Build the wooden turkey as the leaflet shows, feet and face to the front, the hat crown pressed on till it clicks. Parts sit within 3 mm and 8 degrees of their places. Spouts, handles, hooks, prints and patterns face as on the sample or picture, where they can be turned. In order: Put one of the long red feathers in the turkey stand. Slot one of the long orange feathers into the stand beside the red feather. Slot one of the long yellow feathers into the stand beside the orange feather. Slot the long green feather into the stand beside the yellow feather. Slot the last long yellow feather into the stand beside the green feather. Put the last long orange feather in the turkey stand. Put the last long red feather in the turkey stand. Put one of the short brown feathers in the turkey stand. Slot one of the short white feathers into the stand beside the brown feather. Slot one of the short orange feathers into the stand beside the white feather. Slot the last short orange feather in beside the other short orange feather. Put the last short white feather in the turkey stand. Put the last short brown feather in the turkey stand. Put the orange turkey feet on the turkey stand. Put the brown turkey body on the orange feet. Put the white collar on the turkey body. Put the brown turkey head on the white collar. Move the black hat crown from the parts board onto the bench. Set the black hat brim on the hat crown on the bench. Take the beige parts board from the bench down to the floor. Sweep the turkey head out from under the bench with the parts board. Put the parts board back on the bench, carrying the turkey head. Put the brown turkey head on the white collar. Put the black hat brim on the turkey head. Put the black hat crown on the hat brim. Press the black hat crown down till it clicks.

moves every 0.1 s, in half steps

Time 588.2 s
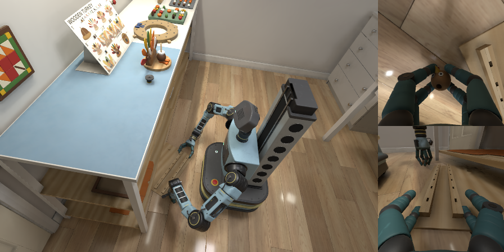C549 R520857485457523413411500545093t519445631i519554631m481548633r481452633e571773538 L503858391499600500449499586012t519514631i519486631m481485631r481513631e537774329

Rm500472500r500526500 L501438492500506500500
Rm500474500r500525500 L503436488501506498500
R500494500503500499500m500476499r500523499 L503434488501506498500
R499476497508506497500m500478499r500521499 L503434484500506500500e500464474
R496454494514510493500m500479500r500519500 L503436482500508500500
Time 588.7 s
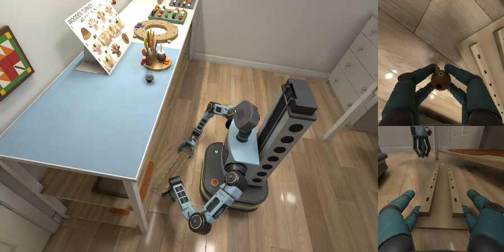C549 R520857485456524413411500545096t519444631i519556631m481548634r481452633e572772539 L503847389500600501452499588012t519514631i519486631m481485631r481513631e538768324

R494438484523518488500m500481500r500518500 L504436480500508500500
R490434478529522482500m500483499r500516500 L504436480500508500500
R485440470535524478500m500485499r500515500 L505436478499508497500
R483448464536524476500m500488499r500514500 L505436478498508499500
R481460457537524474500m500490499r500513500 L505436478499508497500
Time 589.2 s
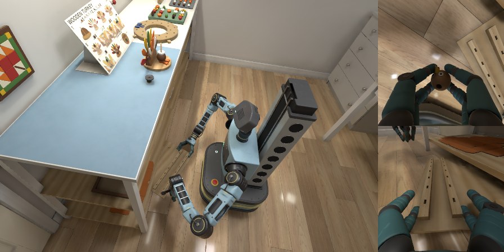C549 R518847481449546427418500557096t519444631i519556631m481546633r481450632e579758548 L504833385500600500458500591012t519514631i519486631m481485631r481513631e539762319

R479468452538520473500m500492500r500512501 L506436476500510500500
R481478448537516470500m500494500r500511501 L506436476500510500500
R478482449537514468500m500496500r500510501 L506436474500510500500
R475488452538510466500m500497500r500509501 L505438474500510500500
R470490453540508467500m500499500r500507501 L505438472500510500500
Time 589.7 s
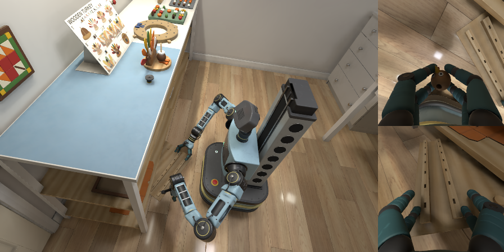C549 R513843471455572447425501566096t519444631i519556631m481547632r481453633e583763547 L505820380499600500464499593012t519514631i519486631m481485631r481513631e542755314

R467496449540504467500m500505500r500498500 L505438472501510498500
R468498447540498467500m500509499r500489498 L505438472499510497500
R467502445540492467500m500509499r500488498 L505438472498510499500
R470504444540488467500 L507438473498510499500
R468506443539484469500m500504499r500495499 L507440473500510500500
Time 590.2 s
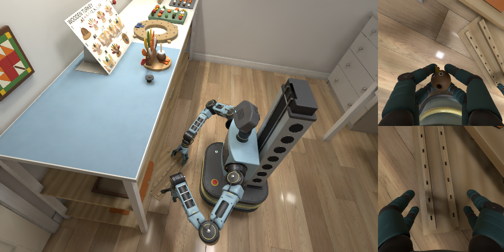C549 R507844461474591468424500565096t519444631i519556631m481555632r481446631e566771537 L506808375500600500470500595012t519514631i519486631m481485631r481513631e546750310

R468508443538480471500 L508442471500510500500
R467510440540478473500 L506446474500510500500
R467514438539476475500 L506452476
R468516441535478478500 L504458480500506500500
R472516447531480483500 L503466482501506498500
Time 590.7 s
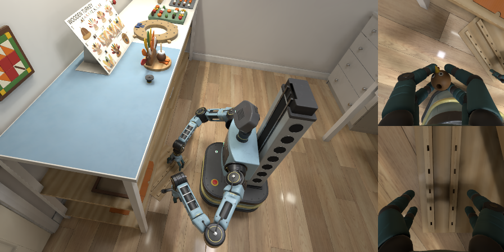C549 R501847450495599491415500553096t519444631i519556631m481557631r481443631e547774516 L507798370500600500476500597012t519514631i519486631m481485631r481513631e550745307

R480510461520486489500 L503476488
hold
hold
R499500497
hold
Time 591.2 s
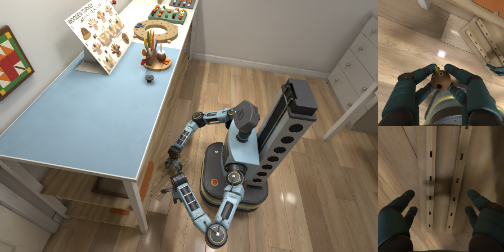C549 R499848446500600500412500548096t519444631i519556631m481557631r481443631e542773506 L508795368501600501478499597012t519514631i519486631m481485631r481513631e552744306

hold
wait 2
R489508489500504500500
R479518478500510500500
R468530467500514500500
R467540464500514500500
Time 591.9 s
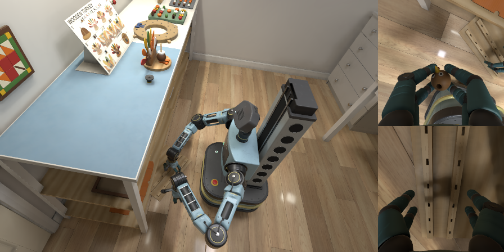C549 R495851442500600500415500552096t519444631i519556631m481557631r481443631e541774501 L507796368501600501478499597012t519514631i519486631m481485631r481513631e551744306

R475544472
R485546483499506502500
R492542492
R497536497
hold
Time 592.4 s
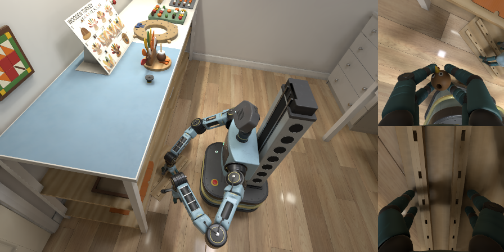C549 R493860439500600500416500555096t519444631i519556631m481557631r481443631e540777493 L507796368500600501478499597012t519514631i519486631m481485631r481513631e551744306

R500512500
hold
hold
hold
Rt500506500i500494500m500494500r500506500
Rt500512500i500488500m500488500r500512500
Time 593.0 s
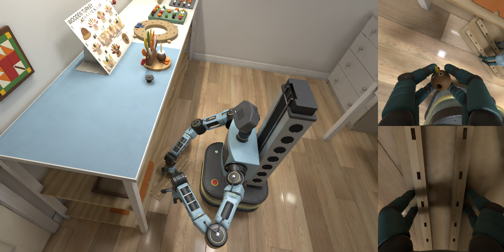C549 R493861439500600500416500555090t519447631i519554631m481554631r481446631e541777492 L507796368501600501478499597012t519514631i519486631m481485631r481513631e551744306

Rt500512500i500488500m500488500r500512500
Rt500499500i500489500m500488500r500512500
Rt500512501i500482501m500482501r500518501
Rt500527498i500462495m500462495r500538495
Rt500539493i500447486m500448486r500555486
Rm500448486
Rt500536494i500447485m500447486
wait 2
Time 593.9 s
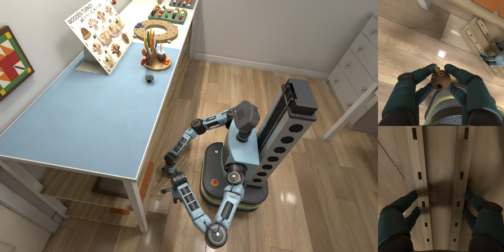C549 R493861439500600500416500555078t519453631i519547631m481547631r481453631e541777492 L507796368501600501478499597012t519514631i519486631m481485631r481513631e551744306

hold
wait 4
R500488500
R500478500
R500470500
R500466500
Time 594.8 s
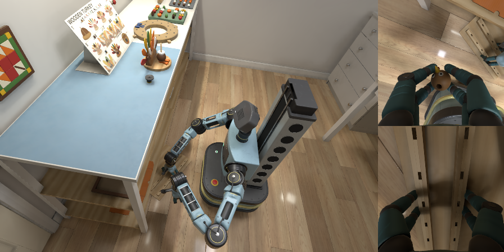C549 R493859439500600500416501555078t519453631i519547631m481547631r481453631e540777493 L507796368501600501478499597012t519514631i519486631m481485631r481513631e551744306

R500474500
R501478498
R500486500
hold
hold
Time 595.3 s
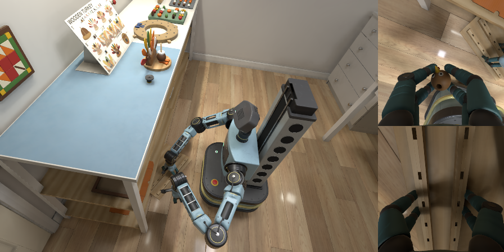C549 R493856439501600499416501555078t519453631i519547631m481547631r481453631e540776494 L507796368501600501478499597012t519514631i519486631m481485631r481513631e551744306

R500496500503500503500
hold
hold
hold
hold
B499500500
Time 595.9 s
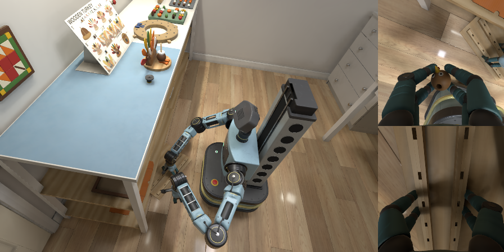C549 R493856439500600500416500555078t519453631i519547631m481547631r481453631e540776494 L507796368501600501478499597012t519514631i519486631m481485631r481513631e551744306

B498500500
B496500500
B494500500
B493500500
B492500500
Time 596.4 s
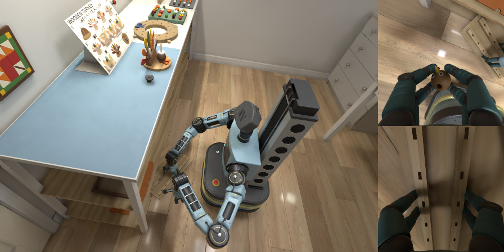C549 R495856439500600500416500555078t519453631i519547631m481547631r481453631e542776494 L510795368501600501478499597012t519514631i519486631m481485631r481513631e554744306

B491500500
B490500500
B489500500
B489500500
B490500500
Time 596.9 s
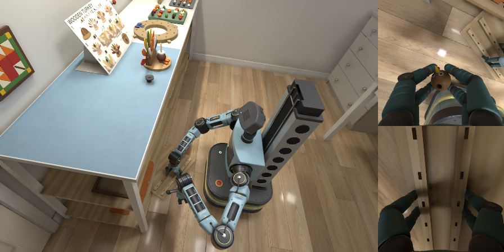C549 R501856438500600500416500555078t519453631i519547631m481547631r481453631e547776493 L515796367501600501478499597012t519514631i519486631m481485631r481513631e559744305

B490500500
B491500500
B491500500
B493500500
B494500500
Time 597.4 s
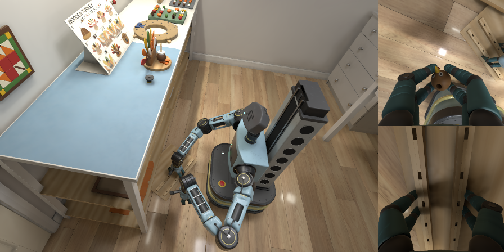C549 R505856438500600500416500555078t519453631i519547631m481547631r481453631e552776493 L520796367500600501478499597012t519514631i519486631m481485631r481513631e564744304

B496500500
B497500500
hold
B499500500
B498500500
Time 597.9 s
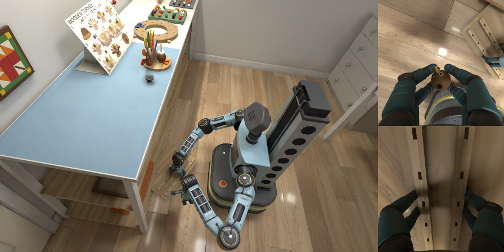C549 R506856438500600500416500555078t519453631i519547631m481547631r481453631e553776493 L521796367501600501478499597012t519514631i519486631m481485631r481513631e565744304

B496500500
B494500500
B493500500
B492500500
B491500500
